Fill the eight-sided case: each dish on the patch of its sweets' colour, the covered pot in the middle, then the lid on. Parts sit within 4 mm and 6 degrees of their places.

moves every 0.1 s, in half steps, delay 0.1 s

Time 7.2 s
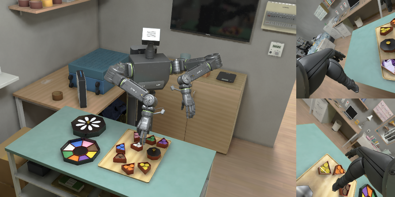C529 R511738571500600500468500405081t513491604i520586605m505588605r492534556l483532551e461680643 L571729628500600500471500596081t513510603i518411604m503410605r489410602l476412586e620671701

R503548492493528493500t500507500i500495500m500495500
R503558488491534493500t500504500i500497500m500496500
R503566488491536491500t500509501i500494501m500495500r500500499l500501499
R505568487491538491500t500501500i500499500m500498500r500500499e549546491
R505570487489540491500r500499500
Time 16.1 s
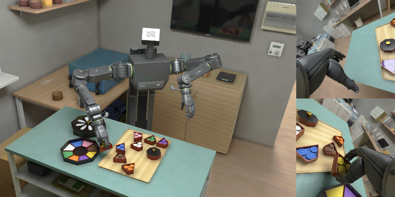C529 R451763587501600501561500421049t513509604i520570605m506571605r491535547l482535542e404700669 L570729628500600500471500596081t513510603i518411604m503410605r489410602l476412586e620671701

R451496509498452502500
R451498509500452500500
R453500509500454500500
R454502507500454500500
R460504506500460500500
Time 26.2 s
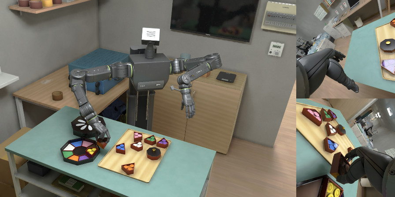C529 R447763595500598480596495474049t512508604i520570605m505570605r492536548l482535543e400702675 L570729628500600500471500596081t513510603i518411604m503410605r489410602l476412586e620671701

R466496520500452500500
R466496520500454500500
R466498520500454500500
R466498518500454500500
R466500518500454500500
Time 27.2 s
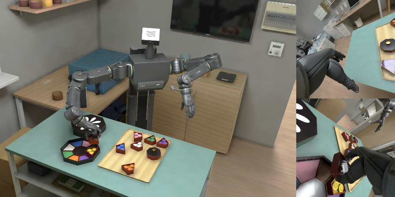C529 R433764602513598484592494538049t512508604i520570605m505570605r492536548l482535543e405704669 L570729628500600500471500596081t513510603i518411604m503410605r489410602l476412586e620671701

R495518507
hold
hold
hold
hold
hold
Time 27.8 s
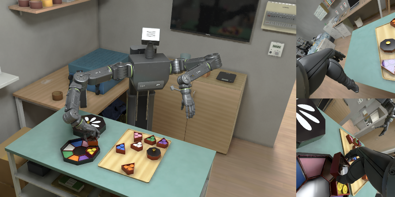C529 R432767603514598485590494544049t512508604i520570605m505570605r492536548l482535543e406704667 L571729628500600500471500596081t513510603i518411604m503410605r489410602l476412586e620671701

R502498502
R504498502
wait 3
R502498504498500500500
R502502504494500499500
R501506506492502497500
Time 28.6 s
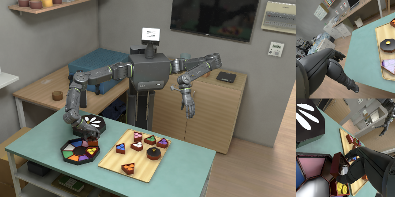C529 R432768603514598484590494544049t512508604i520570605m505570605r492536548l482535543e406704667 L570729628500600500471500596081t513510603i518411604m503410605r489410602l476412586e620671701

R499510506491502495500
R501516506494502497500
R502524504
R502530502
R500530502
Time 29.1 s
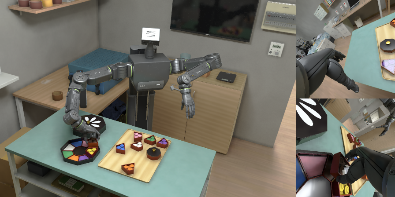C529 R432772603516597480590494543049t512508604i520570605m505570605r492536548l482535543e405705669 L570729628500600500471500596081t513510603i518411604m503410605r489410602l476412586e620671701

R500528502
R500522504
R500518504
R502512504
R502508502t502519498m500490498
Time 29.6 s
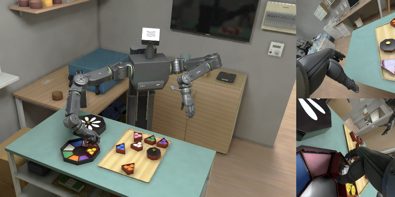C529 R432777603516597480590494543049t512508604i520570605m505570605r492536548l482535543e406707667 L570729628500600500471500596081t513510603i518411604m503410605r489410602l476412586e620671701

R502502502
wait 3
Rt501510500i500495500m500495500
R502498502t499500500i500499500m500499500
Rt500499500i500501500m500501500
R500498502t500499500i500502500m500502500
Rt500499500i500503500m500502500
R500494502t500498500i500503500m500503500
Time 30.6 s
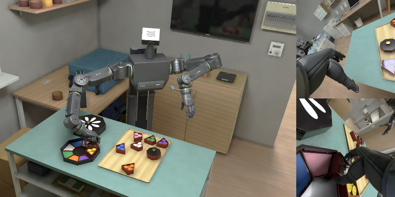C529 R432778603515597480590495543054t512505604i520572605m505572605r492536548l482535543e406708667 L570729628500600500471500596081t513510603i518411604m503410605r489410602l476412586e620671701

R502478504t500496500i500505500m500505500r500500501l500500502
R503460508r500497503l500499503
R509444529t501498500i500503500r500498505l500498505
R516436555r500499503
R525444586r500500502l500500502
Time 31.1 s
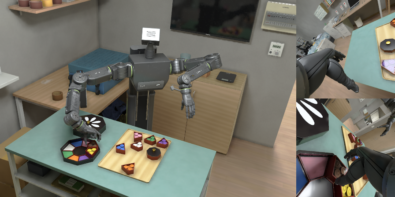C529 R434770606515597480590495543063t513502605i520577605m505577605r492534552l482533547e402705673 L571729628500600500471500596081t513510603i518411604m503410605r489410602l476412586e620671701

R529456603r500500502l501500501
R529472600l501500501
R525480582r500500502l500500501
R516488553r500500502l500500501
Rl500500501
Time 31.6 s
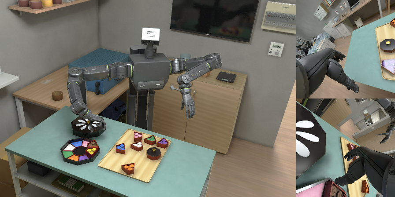C529 R439764625515597479590495543063t513501605i520577605m505577605r492534555l482533549e393705690 L571729628500600500471500596081t513510603i518411604m503410605r489410602l476412586e620671701

hold
hold
hold
B500500499
B503504491
B508510475
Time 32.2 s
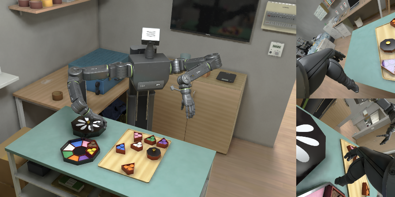C529 R439763626515597480590495543063t513501605i520577605m505577605r492534555l482533550e393705691 L570729628500600500471500596081t513510603i518411604m503410605r489410602l476412586e620671700

B514517457
B519522442
B522525433
B523526430
B522526432
